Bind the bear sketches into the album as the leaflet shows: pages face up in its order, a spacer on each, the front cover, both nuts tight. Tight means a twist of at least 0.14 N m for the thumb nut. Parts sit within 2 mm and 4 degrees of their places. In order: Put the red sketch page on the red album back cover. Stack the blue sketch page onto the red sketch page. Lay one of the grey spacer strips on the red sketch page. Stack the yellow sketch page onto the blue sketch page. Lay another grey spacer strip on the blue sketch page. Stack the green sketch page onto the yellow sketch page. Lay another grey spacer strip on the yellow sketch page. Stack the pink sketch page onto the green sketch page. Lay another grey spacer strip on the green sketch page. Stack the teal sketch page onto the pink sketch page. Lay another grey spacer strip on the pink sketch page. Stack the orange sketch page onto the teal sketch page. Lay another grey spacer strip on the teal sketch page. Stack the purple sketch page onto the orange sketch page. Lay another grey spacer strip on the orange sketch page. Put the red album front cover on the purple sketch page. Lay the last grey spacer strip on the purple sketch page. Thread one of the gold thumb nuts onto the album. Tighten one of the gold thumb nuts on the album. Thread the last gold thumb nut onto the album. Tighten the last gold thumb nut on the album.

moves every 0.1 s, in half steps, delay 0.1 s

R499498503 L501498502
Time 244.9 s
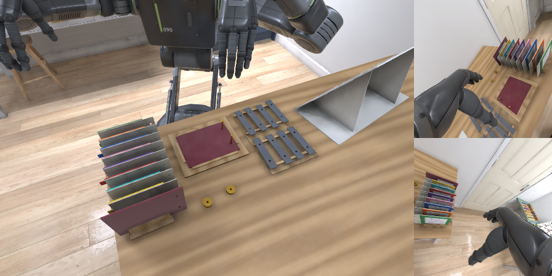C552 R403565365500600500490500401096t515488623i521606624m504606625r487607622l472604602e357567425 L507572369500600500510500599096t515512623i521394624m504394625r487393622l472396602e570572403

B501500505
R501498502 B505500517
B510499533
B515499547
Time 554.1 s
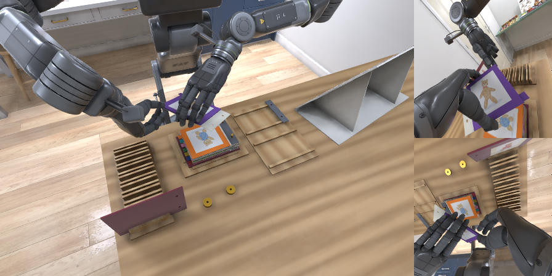C552 R465593345548538579482593467006t514536624i523558625m506557624r490543556l478542550e396545375 L488602355480594471549535580096t516516620i521388621m504382621r487391621l472397603e578562427

R482488429455470504500i500501500r500498506l501498505 L507516503509478499500
R484492432451468505500m500502501r500499504l500499504 L509520504512470497500e481514488
R485492434450468503500m500501501r500500506l501499506 L509524504514464496500e476514484
R485492434450468503500t501499500r500500505 L511528503517458497500e469518481
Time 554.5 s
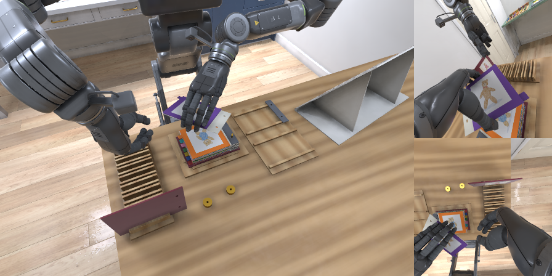C552 R460592329530563572491577436009t514535624i523559625m506559625r490540561l478540555e400540373 L490606355486596476534528590096t516516620i521388621m504382621r487391621l472397603e575565425

R483494435450468503500r500500504l501499504 L511532503517456497500e465522482
R483494435450468503500r500500502l500500502 L513532501517458497500e462520481
R483494435450468503500 L513532501516458495500e460518480
R483496440451468505500 L513532501516458495500e460516480
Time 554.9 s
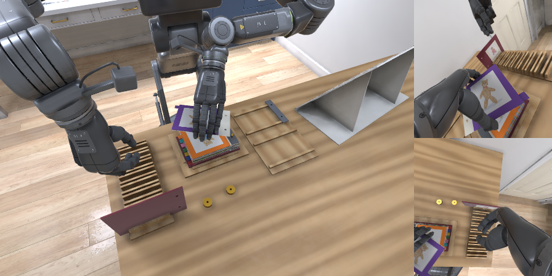C552 R456592313514585550507550414010t515534624i523559625m506559625r490540566l479539559e399538374 L493613355495599485505515599096t516516620i521388621m504382621r487391621l472397603e567570422

R482496438450468503500 L513530501517458497500
R482498438450470503500 L513528501517462497500
R483506440452470502500 L509522504512468497500
R484518448457472503500 L507516503510474496500
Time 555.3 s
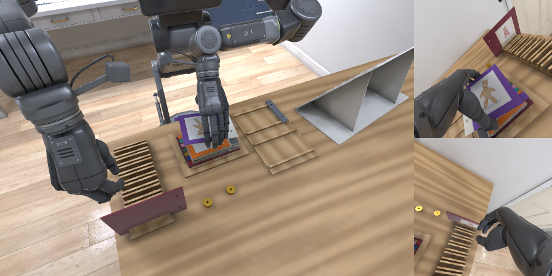C552 R451593298503598519527517405010t515534624i523559625m506559625r490540566l479539560e394539375 L495620356500600496475504597096t516516620i521388621m504382621r487391621l472397603e559573419

R490536466469482503500 L507512503506482499500
R497546483484490501500 L506508501504488500500
R500532496493496500500 L504502502502494499500
hold
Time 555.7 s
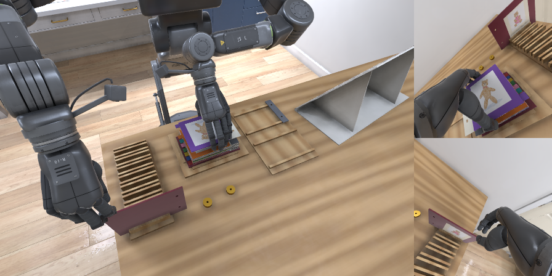C552 R449601291500600501539501408010t515534624i523559625m506559625r490540566l479539560e393544376 L496623356501600501463500593096t516516620i521388621m504382621r487391621l472397603e556574418

hold
L501498502500500500500
R501498502
hold
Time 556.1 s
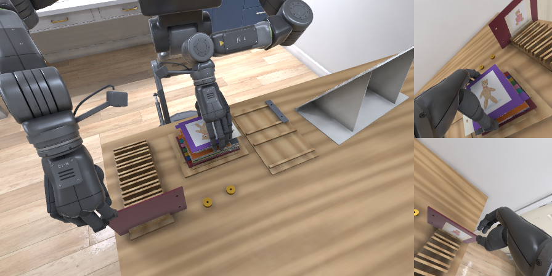C552 R449601291500600500539500408010t515534624i523559625m506559625r490540566l479539560e392544376 L496623356502600501463500593096t516516620i521388621m504382621r487391621l472397603e556574418

R502500503 L502500503
R500512504 L500508507
R498524504 L499518510499502503500
R498528504 L500516507
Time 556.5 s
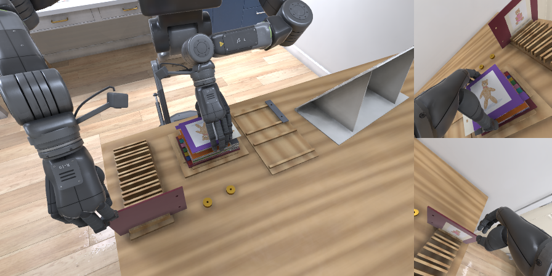C552 R448603291500600500539500408010t515534624i523559625m506559625r490540566l479539560e392546376 L496625356502600501463500593096t516516620i521388621m504382621r487391621l472397603e556576418

R499524503 L503510505498500501500
R501522502 L502508503
R501518502 L499508503
R502508503 L499504503
